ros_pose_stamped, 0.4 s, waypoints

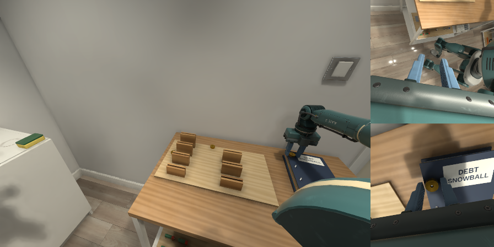R 306 -718 838, -1 -1 -100, -72 -69 1, 34. L 399 208 1132, -6 -56 -83, -91 -32 27, 32. Base. Head -28 30. Camera 109 -43 1282, 76 -41 -50, -48 -88 0
right_pose: {position: {x: 0.3055, y: -0.7182, z: 0.8376}, orientation: {x: 0.920, y: -0.391, z: -0.003, w: 0.005}}
right_gripper: {position: 0.0337}
left_pose: {position: {x: 0.3992, y: 0.2082, z: 1.1324}, orientation: {x: 0.800, y: -0.523, z: 0.136, w: 0.260}}
left_gripper: {position: 0.0324}
base: {forward: 0.0000, left: 0.0000, turn_left: 0.000}
head: {pan: -0.497, tilt: 0.520}

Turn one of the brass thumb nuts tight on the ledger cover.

right_pose: {position: {x: 0.3057, y: -0.7184, z: 0.8376}, orientation: {x: 0.997, y: 0.079, z: -0.001, w: 0.003}}
left_pose: {position: {x: 0.3994, y: 0.2082, z: 1.1329}, orientation: {x: 0.801, y: -0.523, z: 0.133, w: 0.261}}
head: {pan: -0.487, tilt: 0.521}
